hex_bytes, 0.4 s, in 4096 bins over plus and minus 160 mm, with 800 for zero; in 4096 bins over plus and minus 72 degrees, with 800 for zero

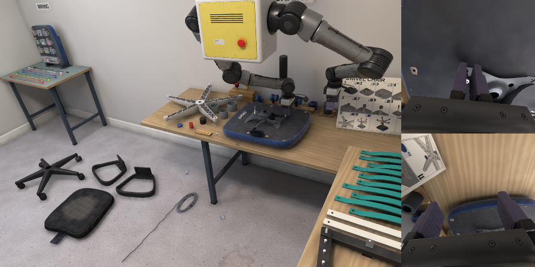R 604 811 1475, 0 100 -1, -54 -1 -84, 90. L 400 907 1607, 0 100 0, -55 0 -83, 10. Base. Camera 1640, -7 52 85, 99 14 0

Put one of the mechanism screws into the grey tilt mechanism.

80080080080080080009C7FE7FD844800800800EDA800800800
